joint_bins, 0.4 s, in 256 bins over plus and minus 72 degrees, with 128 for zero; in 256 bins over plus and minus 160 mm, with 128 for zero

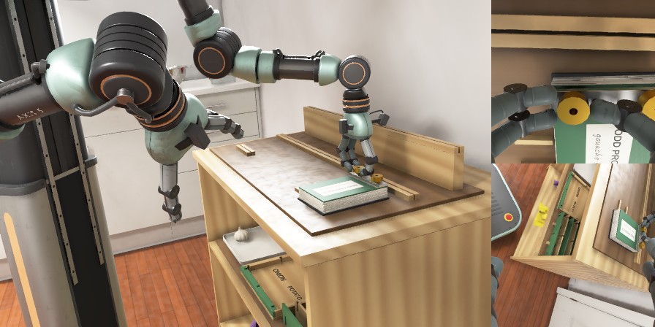R joints -16 9 119 55 -102 -57, 299 -101 210, -11 71 -70, 35 69 64, 126, tips 0 -75 146, 12 74 147, -12 74 147. L joints 6 19 76 19 -83 124, 444 377 49, 1 0 -100, 62 -78 0, 26, tips 0 22 130, 12 -21 131, -12 -21 130. Torso joints 899. Base. Camera 594 -640 390, -38 88 -28, 93 36 -10

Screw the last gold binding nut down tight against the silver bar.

128 128 128 128 128 128 255 128 128 128 128 128 128 128 128 128 128 128 127 128 128 190 32 128 124 128 128 132 128 128 132 128 128 128 128 128
